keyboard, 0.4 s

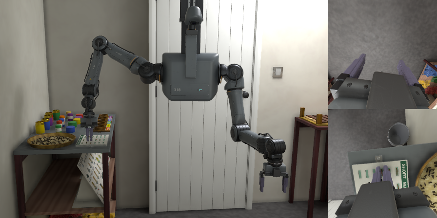R -424 550 1908, 6 94 -34, -98 0 -18, 9. L 515 677 1516, 0 100 0, -100 0 4, 94. Base. Camera 1439, 0 19 98, 100 -1 0

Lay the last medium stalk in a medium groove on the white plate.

R> a40 r16 w26 q21
